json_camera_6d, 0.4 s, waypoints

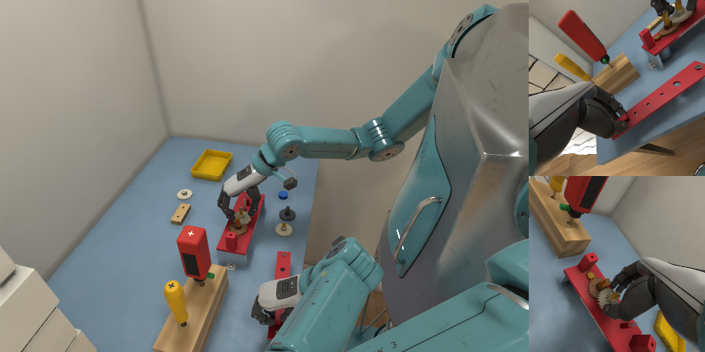R -58 91 783, 0 77 63, -99 7 -8, 32, tips 15 23 124, 24 70 125, 7 71 126. L 26 272 604, 0 77 63, 100 5 -6, 7, tips 16 -36 124, 25 -58 125, 6 -59 124. Base. Camera 657, 0 -77 -63
{"right": {"position": [-0.058, 0.091, 0.783], "rotation": [0.104, 0.631, -0.768, -0.995, 0.067, -0.079], "gripper": 0.032, "thumb": [0.015, 0.023, 0.124], "index": [0.024, 0.070, 0.125], "middle": [0.007, 0.071, 0.126]}, "left": {"position": [0.026, 0.272, 0.604], "rotation": [0.077, -0.633, 0.771, 0.997, 0.045, -0.063], "gripper": 0.007, "thumb": [0.016, -0.036, 0.124], "index": [0.025, -0.058, 0.125], "middle": [0.006, -0.059, 0.124]}, "base": [0.000, 0.000, 0.000]}

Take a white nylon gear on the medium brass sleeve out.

{"right": {"position": [-0.057, 0.091, 0.783], "rotation": [0.103, 0.631, -0.769, -0.995, 0.067, -0.079], "gripper": 0.019, "thumb": [0.015, 0.029, 0.124], "index": [0.024, 0.064, 0.125], "middle": [0.007, 0.063, 0.126]}, "left": {"position": [0.026, 0.272, 0.604], "rotation": [0.077, -0.633, 0.770, 0.997, 0.045, -0.063], "gripper": 0.000, "thumb": [0.017, -0.050, 0.120], "index": [0.022, -0.049, 0.122], "middle": [0.006, -0.055, 0.122]}, "base": [0.000, 0.000, 0.000]}
